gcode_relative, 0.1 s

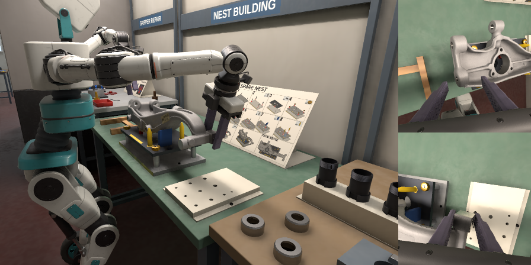R 451 -544 128, -5 35 -94, 15 -92 -35, 45. L 323 43 216, 7 -37 -93, 15 -91 38, 79. Base. Camera 109 -1202 384, 40 87 -30, 91 -41 0

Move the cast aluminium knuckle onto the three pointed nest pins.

T1 G91 G1 X0.0 Y0.0 Z0.0 A0.0 B0.0 C0.0 S78.7
